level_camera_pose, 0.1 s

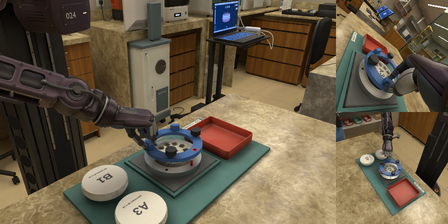R -43 340 516, 33 94 4, 91 -33 27, 2, tips 11 28 105, 13 48 106, 5 38 53, -8 36 47, -18 35 43. Base. Camera 427, 0 45 89, 100 0 0
R489585379533594504591467527002t500500500i500500500m500500500r500500500l500500500 B500500500

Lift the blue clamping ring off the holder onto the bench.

R492584376532595505592467522000t505519493i504480491l500500501
